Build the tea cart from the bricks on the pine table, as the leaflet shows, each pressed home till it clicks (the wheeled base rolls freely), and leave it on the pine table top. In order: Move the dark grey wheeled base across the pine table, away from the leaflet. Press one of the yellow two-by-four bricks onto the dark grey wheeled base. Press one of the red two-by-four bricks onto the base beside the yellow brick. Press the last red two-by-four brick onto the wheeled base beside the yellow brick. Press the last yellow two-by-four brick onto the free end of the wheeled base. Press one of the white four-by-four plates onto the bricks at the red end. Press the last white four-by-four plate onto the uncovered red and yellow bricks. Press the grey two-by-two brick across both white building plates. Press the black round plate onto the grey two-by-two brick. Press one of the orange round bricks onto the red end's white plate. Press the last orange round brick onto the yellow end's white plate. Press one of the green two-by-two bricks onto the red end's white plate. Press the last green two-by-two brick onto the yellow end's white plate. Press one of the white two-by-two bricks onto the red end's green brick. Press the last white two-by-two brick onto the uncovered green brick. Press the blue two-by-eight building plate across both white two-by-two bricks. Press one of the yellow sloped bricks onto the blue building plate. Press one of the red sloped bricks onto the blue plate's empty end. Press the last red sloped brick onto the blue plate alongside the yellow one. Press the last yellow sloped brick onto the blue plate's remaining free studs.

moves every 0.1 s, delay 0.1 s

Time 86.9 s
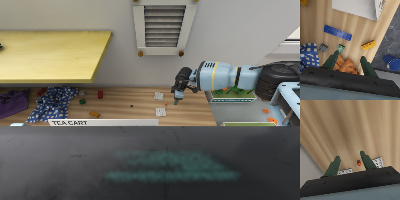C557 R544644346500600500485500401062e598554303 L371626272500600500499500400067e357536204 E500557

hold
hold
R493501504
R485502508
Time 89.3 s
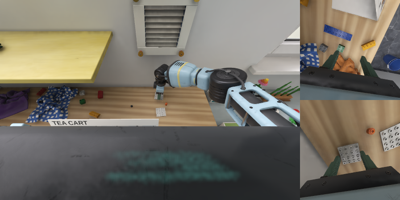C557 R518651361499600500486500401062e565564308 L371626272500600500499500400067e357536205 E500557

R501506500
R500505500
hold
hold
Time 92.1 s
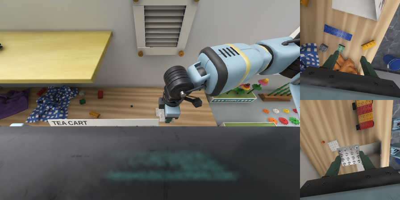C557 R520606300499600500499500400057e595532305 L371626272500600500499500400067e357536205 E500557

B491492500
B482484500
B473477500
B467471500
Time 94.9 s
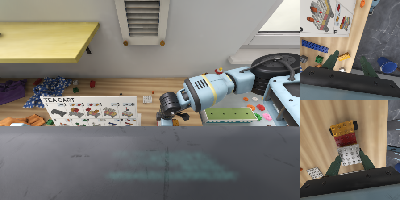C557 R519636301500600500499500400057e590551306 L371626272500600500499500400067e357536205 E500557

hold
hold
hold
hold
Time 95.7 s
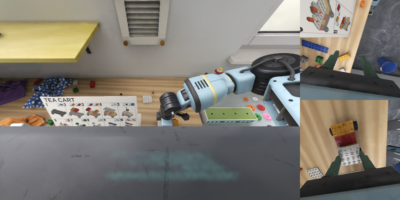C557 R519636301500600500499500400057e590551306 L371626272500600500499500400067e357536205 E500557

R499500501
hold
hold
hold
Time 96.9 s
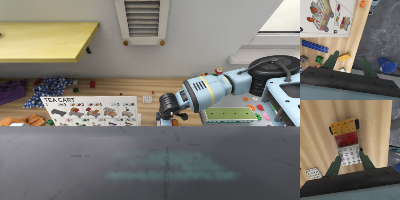C557 R518639302499600500500500400057e589552307 L371626273500600500499500400067e357537205 E500557

R501509500
R502511500499500499500
hold
hold
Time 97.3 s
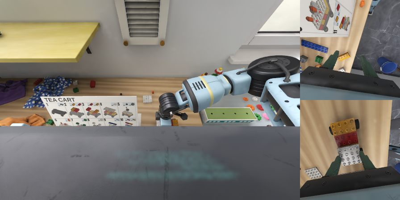C557 R518639302499600500500500400057e589553307 L371626273500600500499500400067e357537205 E500557

R502511500
hold
hold
hold
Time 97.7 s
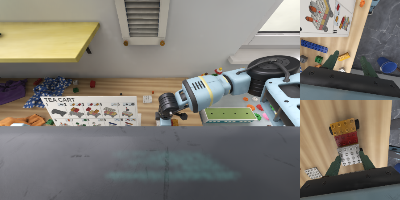C557 R518639302499600500500500400057e589553307 L371626273500600500499500400067e357537205 E500557

R503508500500500500500
R503505500
hold
R501504500
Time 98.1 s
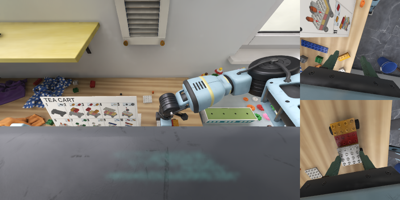C557 R519639301499600500500500400057e589553306 L371626272500600500499500400067e357536205 E500557

hold
hold
hold
R501501500
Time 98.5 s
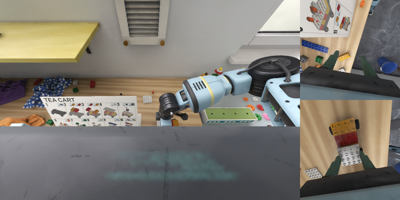C557 R519639302499600500500500400057e590553307 L371626273500600500499500400067e357536205 E500557

R501497500
hold
R500498500
hold
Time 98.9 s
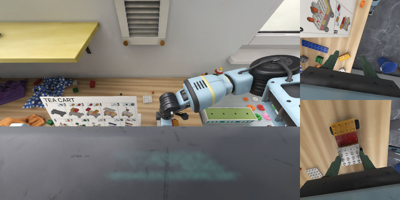C557 R519638301499600500500500400057e590552306 L371626272500600500499500400067e357536204 E500557

R500502500
R500504500
R500505500
R500506500
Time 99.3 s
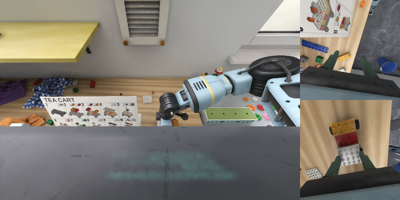C557 R519639302499600500500500400057e590552306 L371626273500600500499500400067e357536205 E500557

R501508500
R501510500
R501513499
hold
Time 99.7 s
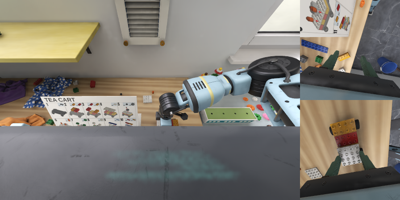C557 R518639302499600500500500400057e590553307 L371626273500600500499500400067e357537205 E500557

hold
hold
hold
R503509500
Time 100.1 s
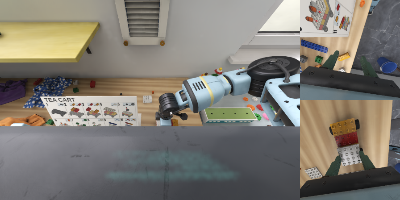C557 R518639302499600500500500400057e589553307 L371626273500600500499500400067e357537205 E500557

R503505500
hold
hold
R501504500
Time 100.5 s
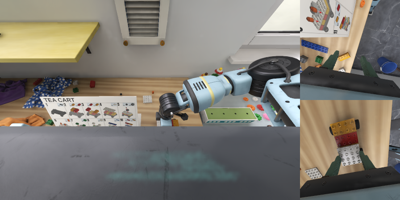C557 R519639302499600500500500400057e590553306 L371626272500600500499500400067e357536205 E500557

hold
hold
R501500500
R501497499
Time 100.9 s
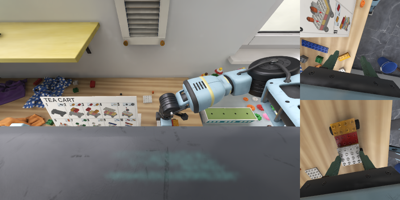C557 R519639302499600500500500400057e590553306 L371626273500600500499500400067e357536205 E500557

R501496499
hold
R500501499
R500502500
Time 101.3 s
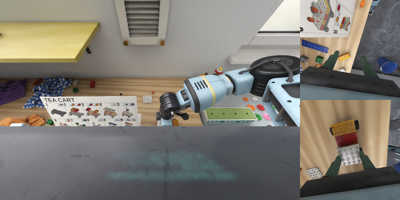C557 R519638301499600500500500400057e590552306 L371626273500600500499500400067e357536205 E500557

R500504500e498499501
R500505500
R500506500
R500507500
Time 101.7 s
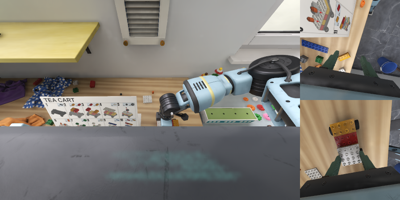C557 R519639301499600500500500400057e590552306 L371626272500600500499500400067e357536205 E500557

R501510500
R501512500
R502512500
hold
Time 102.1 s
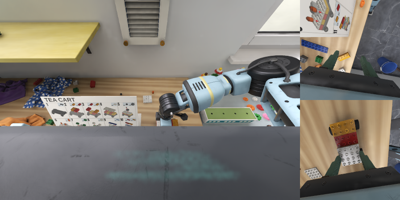C557 R518639302499600500500500400057e589553307 L371626273500600500499500400067e357537205 E500557

R503512500499500499500
hold
hold
R503514500
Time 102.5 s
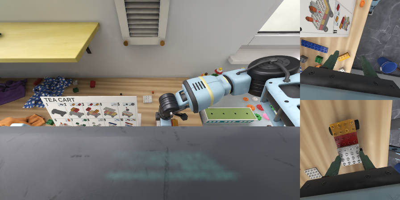C557 R518639302499600500500500400057e589553307 L371626273500600500499500400067e357536205 E500557

R503516500
R504519500
R504520500
R504518500
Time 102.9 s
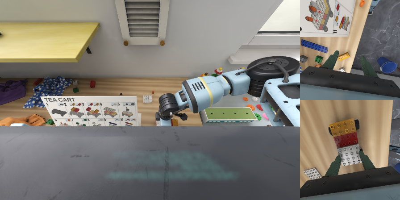C557 R518640302499600500500500400057e589553307 L371626273500600500499500400067e357537205 E500557

R504517500
R504512500
R504506500
R503503500
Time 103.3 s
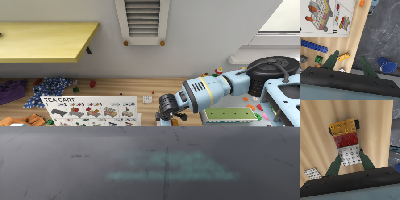C557 R518640302499600500500500400057e589553307 L371626272500600500499500400067e357536205 E500557

R502500500
hold
R500500500
hold
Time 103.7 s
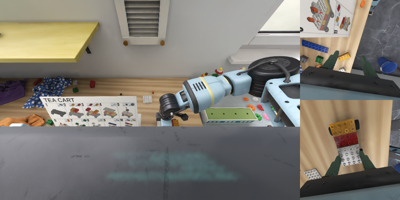C557 R519639301499600499500499400057e590553306 L371626272500600500499500400067e357536204 E500557

hold
hold
hold
R500500499500500500510
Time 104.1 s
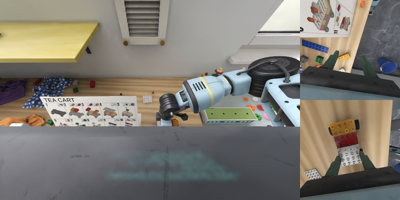C557 R519640301499600499500499400057e590553306 L371626272500600500499500400067e357536204 E500557

R500500499500500500509
R500501500
R501497503
R503490507
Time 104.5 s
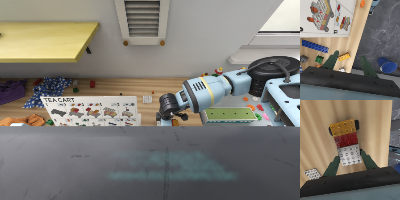C557 R519639301499600500500500400066e590553306 L371626272500600500499500400067e357536204 E500557

R508488522
R515493541500499500500
R521500555e511491497
R522504561500498500500
